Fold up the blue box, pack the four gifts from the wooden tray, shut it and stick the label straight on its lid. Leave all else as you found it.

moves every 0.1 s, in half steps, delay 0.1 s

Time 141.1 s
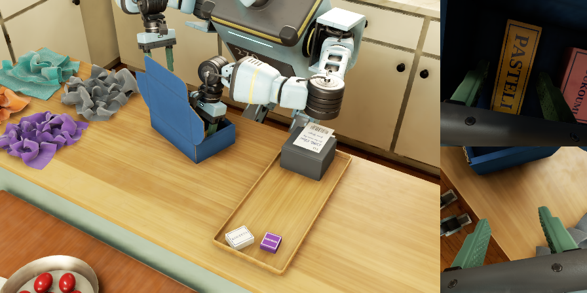C541 R450720591508593463420484442060e405681676 L481744539480597483436500577060e563693517

L518404490e520452502
L539422477e541462497
L565452464e569480490
L581478450500498500500e584500487
L579488437500492500500e587502491
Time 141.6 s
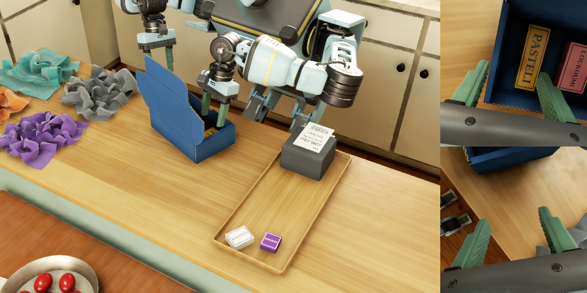C541 R450720591508593463420484442060e404681676 L492722533480597483436500577060e572683516

L576496431501488498500
L572500429501488498500
L570502425500486500500
L565500422500486500500
L554500416500486500500
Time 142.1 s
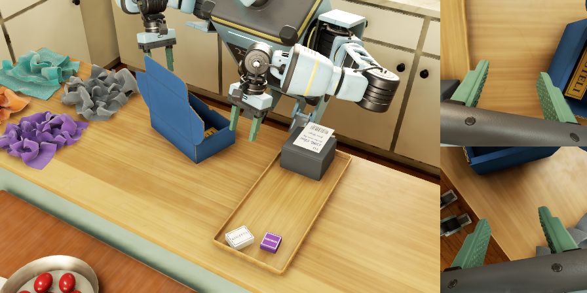C541 R450720591508593463420484442060e404681676 L510721515482597482429500570060e595686515

L541500410498486499500e534502506
L529500403499486497500
L518500402500488500500
L513502399500488500500
L511500399498488499500
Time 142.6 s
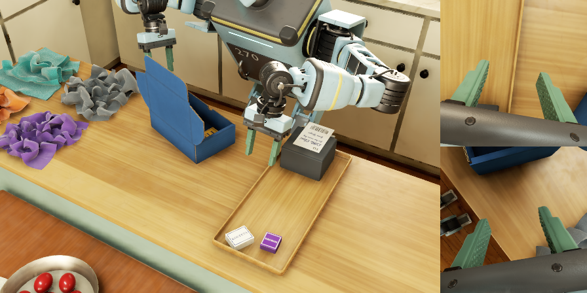C541 R450720591508593463420484442060e404681676 L520721490484597480421500561060e602688516

L508498400498486499500
L508500400498486499500
L508500400500488500500e455494497
L507500397499488502500e444488497
L507504405497488501500
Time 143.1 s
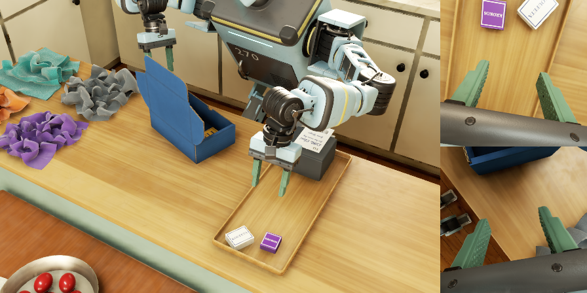C541 R450720591508593463420484442060e405681676 L523721460487597479413500550060e593688515

L506514415498488499500
L505528429498490499500
L500560456
L498578483
L499554495
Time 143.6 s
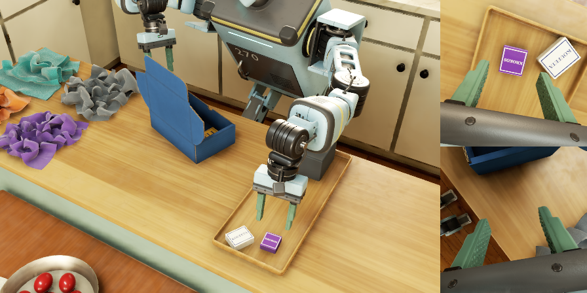C541 R450720591508593463420484442060e405681676 L525728442489597477410500543060e577690514

hold
hold
hold
L502500501500498500500
L505500503 B501502498
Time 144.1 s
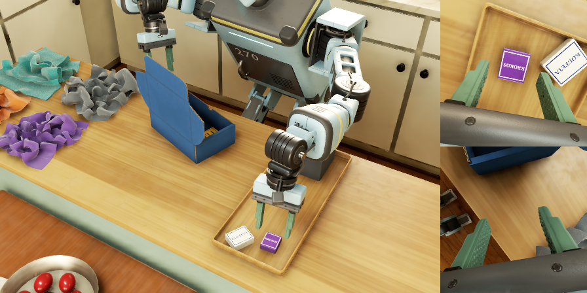C541 R450720591508593463420484442060e405681676 L525735441489597476410500543060e578693514

R501500503500498500500 L509500508500498500500 B502504495
R501500503500496500500 L517500510500496500500 B503507492
R501500503500496500500 L524502514500496500500 B505509490
R501500503500494500500 L528500516500496500500 B506511487
R501500503500494500500 L529502517500494500500e548496501 B506512485
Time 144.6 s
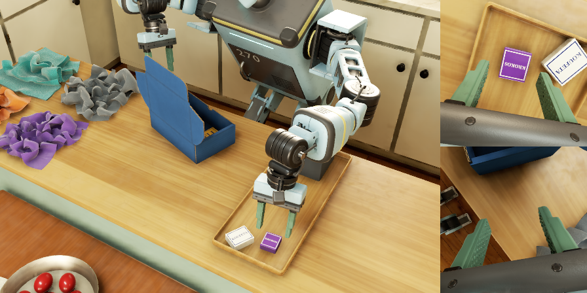C541 R450720591508593463420484442060e406681677 L525735441489596476409500542060e584694510

R500500504500494500500 L530500520500494500500 B507512485
R501500505500494500500 L532498524500494500500 B507512485
R500500504500494500500 L529500522502494501500 B506512486
R501500503 L526502515502494501500 B505511487
R500500504500496500500 L522500513 B505509489
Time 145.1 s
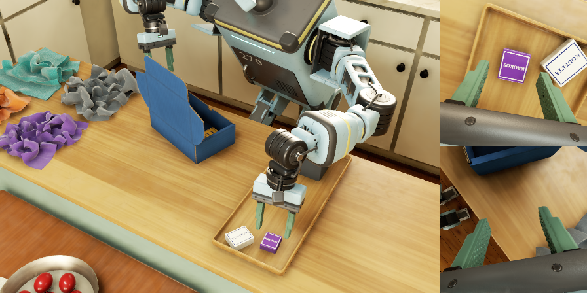C541 R450720591508593463421484442060e411682679 L525735441489597476409500542060e592694501

L516498512500498500500 B504507492
R499500502500498500500 L509500508 B502504495
hold
R501500503 L501498503
L499498502
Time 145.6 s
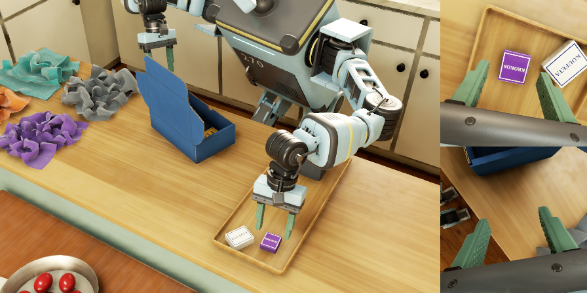C541 R450720591508593463420484442060e414683680 L525735441489597476410500543060e594694497

hold
hold
hold
hold
L500524504
L499546509
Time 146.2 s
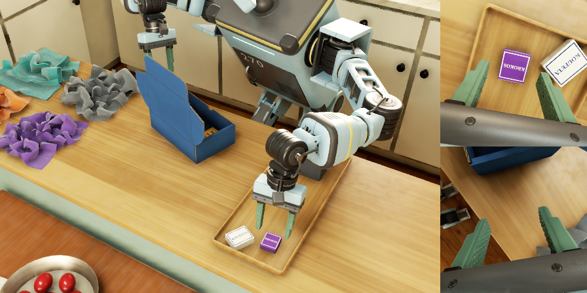C541 R450720591508593463420484442060e414683680 L525735441489597476410500543060e594694497

L500550504
L499538502
L500520500
L502506501
hold
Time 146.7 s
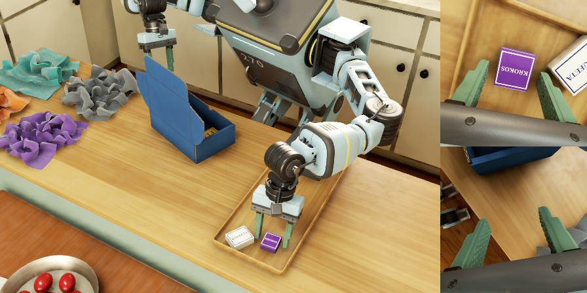C541 R450720591508593463420484442060e414683680 L525745442489597477410500543060e596699497

L500500500
L500500500500500500497
hold
L500500500500500500497
L500500500500500500497
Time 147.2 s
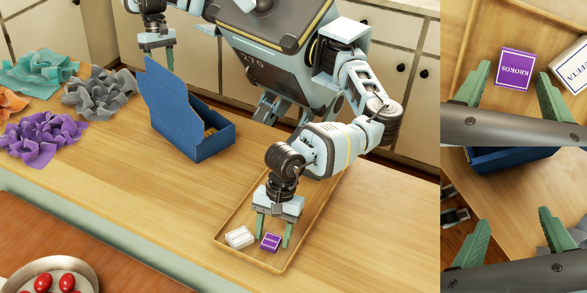C541 R450720591508593463420484442060e414683680 L525745442489597476410500543056e596699497

hold
L500500500500500500497
hold
L500500500500500500497
hold
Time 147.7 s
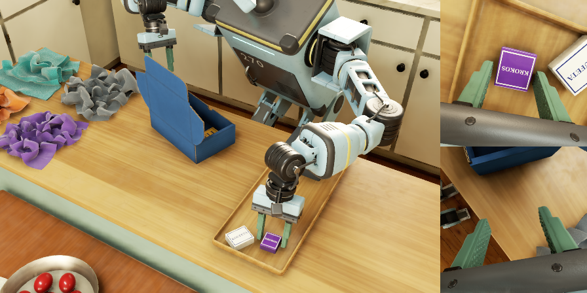C541 R450720591508593463420484442060e414683680 L525745442489597476410500543048e596699497

L500500500500500500497
hold
L500500500500500500497
hold
L500500500500500500497
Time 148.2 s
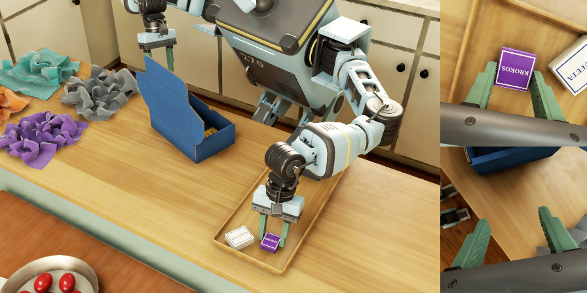C541 R450720591508593463420484442060e414683680 L525745442489597476410500543042e596699497

hold
L500500500500500500497
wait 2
L500492500
L498456499
L499418502
Re500500500 L497402512e492458502
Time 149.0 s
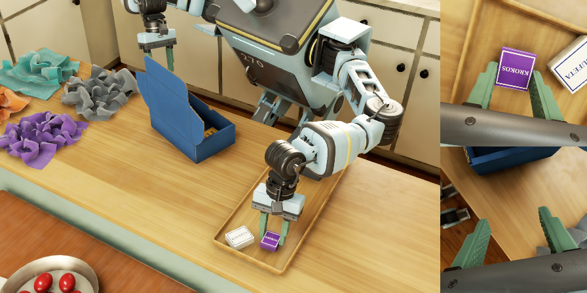C541 R450720591508593463420484442060e414683680 L525741442489597476410500543039e595697497

L498408527e498460503
L495436555500506500500e516474505
L492468584500512500500
L492488597500514500500
L491498602500514500500
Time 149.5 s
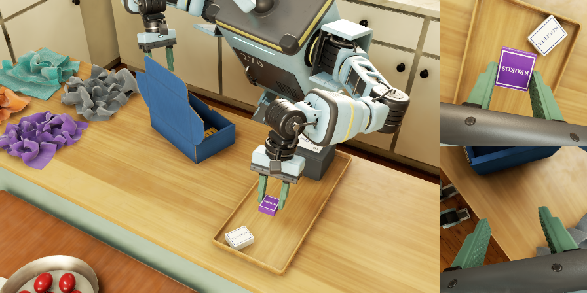C541 R450720591508593463420484442060e414683680 L524722454488596477412500547039e598690498

L492502604501514498500
L492502604503514499500
L491502602502512501500e514496504
L490504603502512501500e503494502
L488502602502514501500e497494501
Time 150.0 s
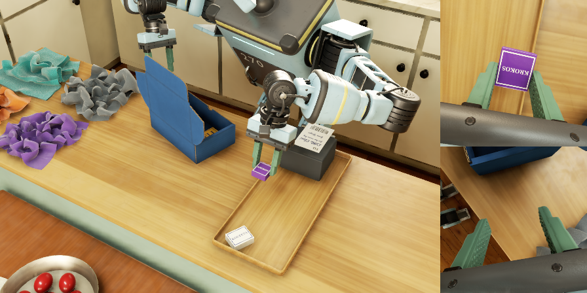C541 R450720591508593463420484442060e414683680 L522721482485596478418500558039e604690499

L486502603503514499500e487488499
L473502600501514498500
L460500595500514500500
L445502589502514501500
L434500580502514501500
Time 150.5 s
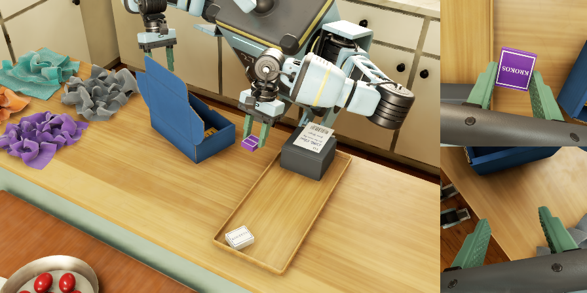C541 R450720591508593463420484442060e414683680 L516722509483596480426501567039e598687499

L428500576500514500500e408478502
L429500574500512500500
L425504572502510501500
L423512564502508501500
L423526552
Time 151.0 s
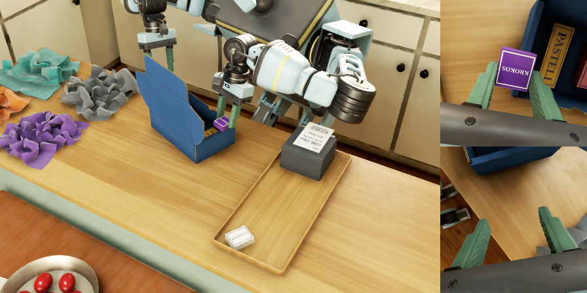C541 R450720591508593463420484442060e414683680 L497722530481597483434500576039e573683500

L429544542500502500500e423512520
L455572525e452526511
L481586509e479538499
L497568501
L503540499
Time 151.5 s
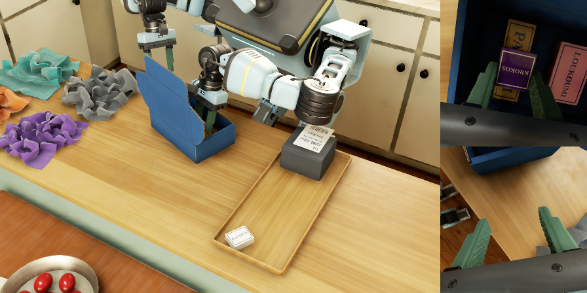C541 R450720591508593463420484442060e414683680 L483737540481597483436501577039e556688503

L503518499
hold
hold
L500498500500500500522
hold
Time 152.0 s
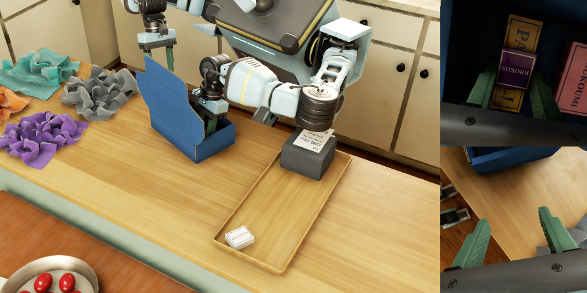C541 R450720591508593463420484442060e414683681 L483742540480597483436500577039e556691503

hold
hold
L500494500
L500456500
L504416498
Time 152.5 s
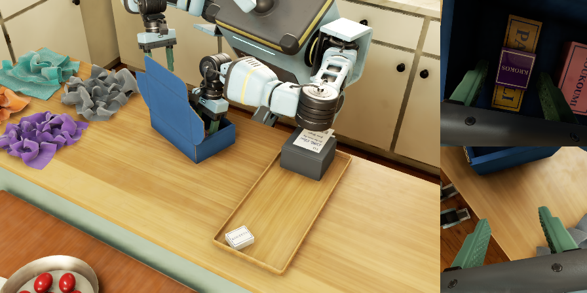C541 R450720591508593463420484442060e414683681 L483742540480597483436500577061e556691503

L525410485
L552428470
L573456455e584484480
L580478443500502500500e601498478
L579492433500504500500e605510483
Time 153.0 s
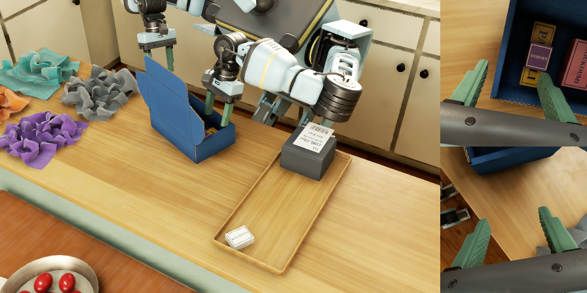C541 R450720591508593463420484442060e414683681 L495722532480597483436500577061e568683501

L575498428500504500500
L572500424501504498500
L570502421501504498500
L556502412498506499500
L540500405498506499500
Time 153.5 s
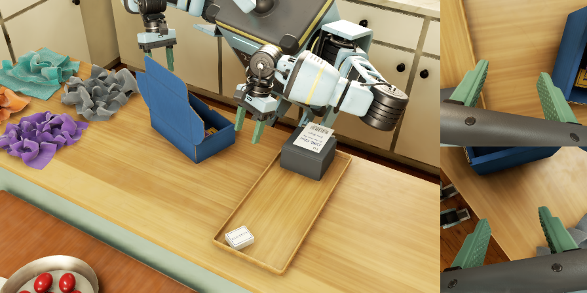C541 R450720591508593463420484442060e414683681 L513722514479597485439499580061e596688498

L514500401501504498500e527506505
L492500400501504498500
L479500397498506499500
L477502398498506499500
L477500398500504500500
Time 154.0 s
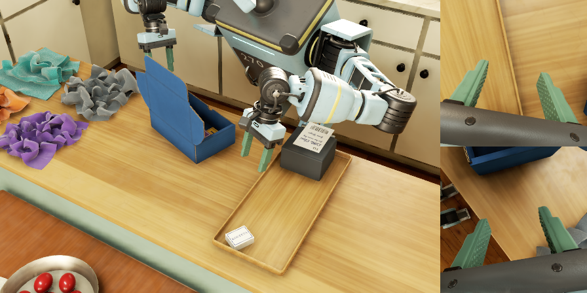C541 R450720591508593463420484442060e414683680 L515722484479597486444500583061e601691499

L475498397499504502500
L472500398497506501500e451494497
L473502400498506499500e437488497
L474506399498504499500e428492500
L475520409500504500500e431498503
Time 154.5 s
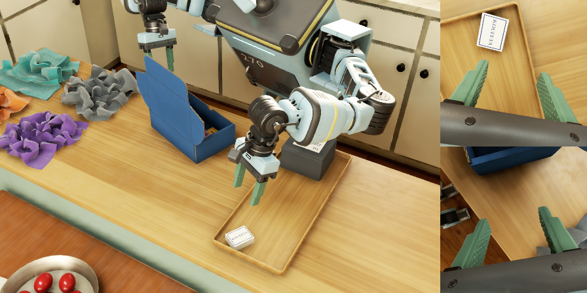C541 R450721591508593463420484442060e414683680 L509722456478597487448500586061e589690497

L483550439e458510501
L491580472497502501500e492526498
L498562492e506526497
L498516499e501512498
Le498504499
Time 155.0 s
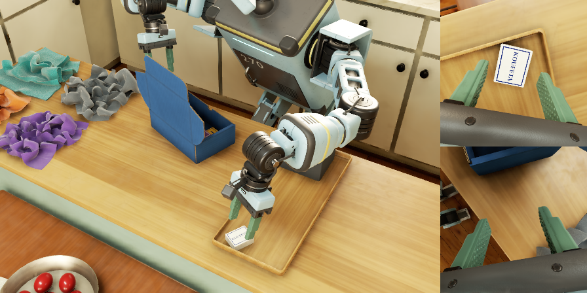C541 R450720591508593463420484442060e413683680 L506735444478597487450500587061e580694497

hold
hold
L498524499
L501550498500498500500
L501554498
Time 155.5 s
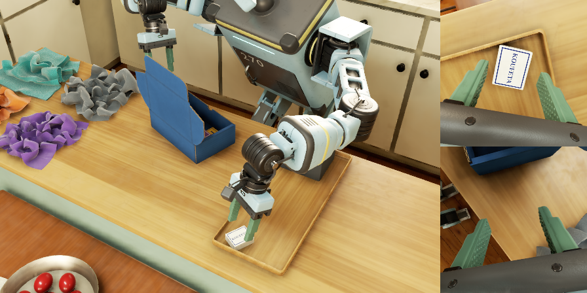C541 R450720591508593463420484442060e414682681 L506738445478597487450500587061e580695497

L501538498
L500520500
hold
hold
hold
L500500500500500500497
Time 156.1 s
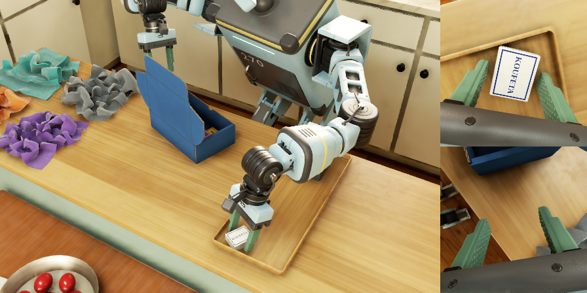C541 R450720591508593463420484442060e414682681 L506745444478597487449500586061e580699497

hold
L500500500500500500497
hold
L500500500500500500497
hold
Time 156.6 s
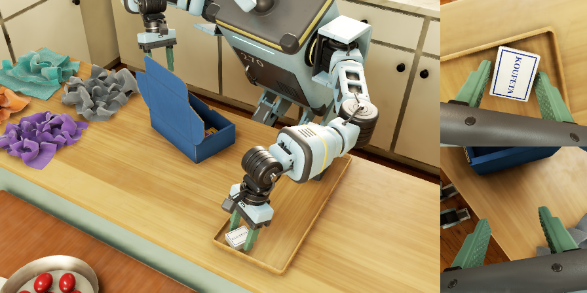C541 R450720591508593463420484442060e414682681 L506745444478597487449500586052e580699497

L500500500500500500497
hold
L500500500500500500497
hold
L500500500500500500497
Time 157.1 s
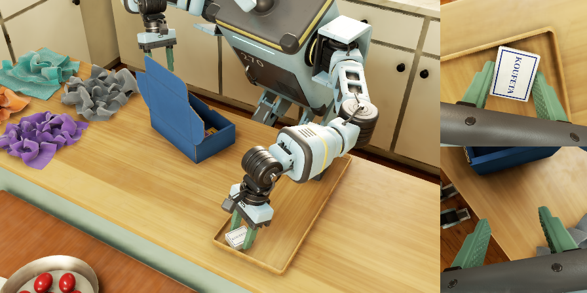C541 R450720591508593463420484442060e414682681 L506745444478597487449500586046e580699497

hold
L500500500500500500497
hold
L500476500
L500432500e496464502
L500402507e494450503
Re502496501 L504398521e502454504
L509418545500498500500
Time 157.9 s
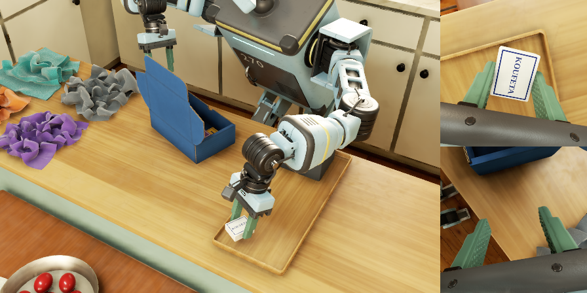C541 R450720591508593463420484442060e414683680 L506733445478597487449500586044e580693497

L517458577500496500500
L520480596500496500500
L522494604500496500500
L520500607500496500500e555498505
L520502607502496501500
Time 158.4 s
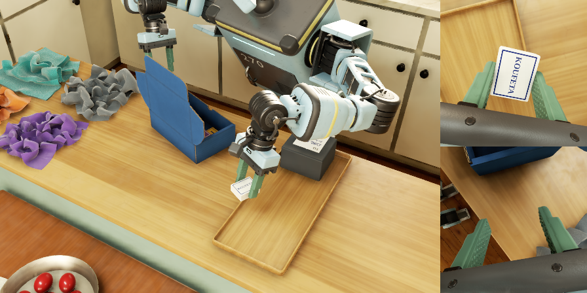C541 R450720591508593463420484442060e414682681 L510721465478596485447501585044e593690498

L520502607502496501500
L521504605503496499500
L517502605503496499500
L510500606502496501500e505492503
L490500603500496500500e482484499
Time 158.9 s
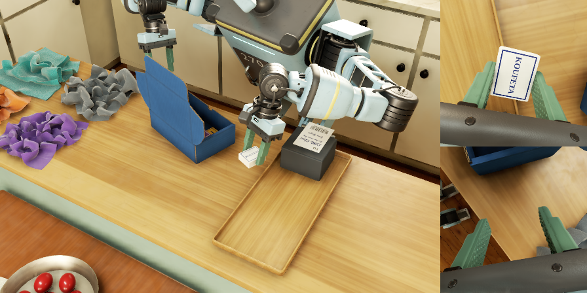C541 R450720591508593463420484442060e414682681 L516721494479597485444500583044e602689499

L464500597500496500500e450480494
L443502592503496499500e422478494
L431502585503496499500e406476498
L429500581502496501500e400480504
L427498580499496502500e399480510
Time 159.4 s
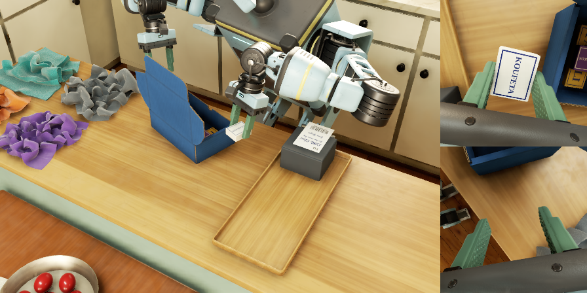C541 R450720591508593463420484442060e414682681 L508722518480597484440500580044e587684498

L428500578500496500500e398476519
L428500578502496501500
L427500577
L424504574500498500500
L419512566500498500500
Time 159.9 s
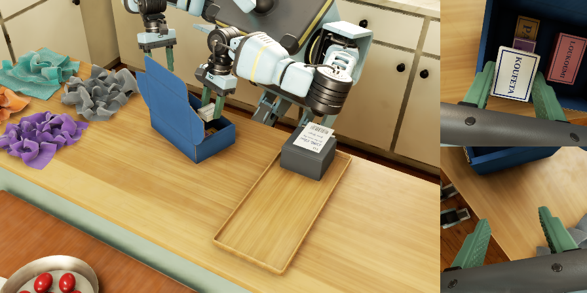C541 R450720591508593463420484442060e414682681 L489722540480597484437500578044e559678504

L415522557e412500548
L430546540e432516537
L460578521e460534516
L485582505
L497554501
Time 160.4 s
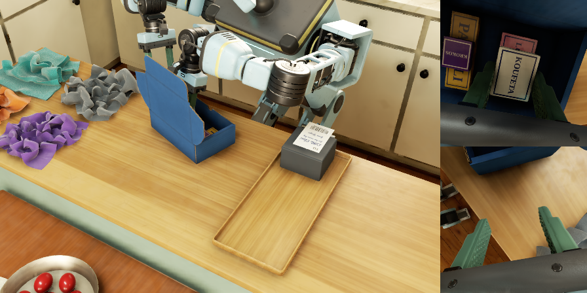C541 R450720591508593463420484442060e414682681 L469730555481597483436501577044e538682514

L500528500
hold
hold
hold
R475474476491498488492 L501500498500500500509
